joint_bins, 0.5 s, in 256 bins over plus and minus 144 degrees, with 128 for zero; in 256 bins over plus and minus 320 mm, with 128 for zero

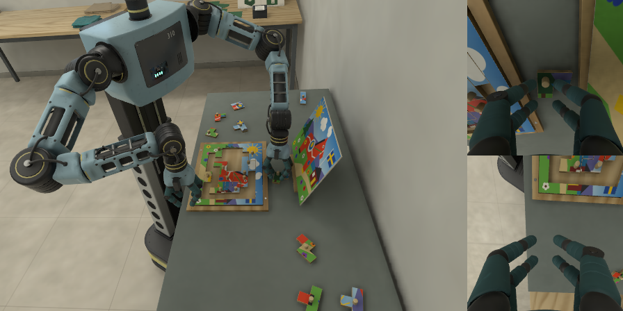R joints 22 65 -41 131 61 -93 20, 343 -247 169, 0 0 -100, 83 56 0, 24, tips 18 -20 131, 19 20 131, -19 19 131, -19 -19 131. L joints 65 31 -103 83 -107 52 76, 467 95 30, 6 -19 -98, 95 30 0, 24, tips 19 20 131, 19 -20 131, -19 -20 131, -19 20 131. Torso joints 814. Base. Camera 832 -630 855, -46 59 -67, 83 55 -8

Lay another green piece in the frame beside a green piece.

128 128 128 128 128 128 128 55 128 128 128 128 128 128 128 128 128 128 128 128 128 128 128 128 128 128 128 0 128 124 128 128 132 128 128 132 128 128 124 128 128 128 128 128
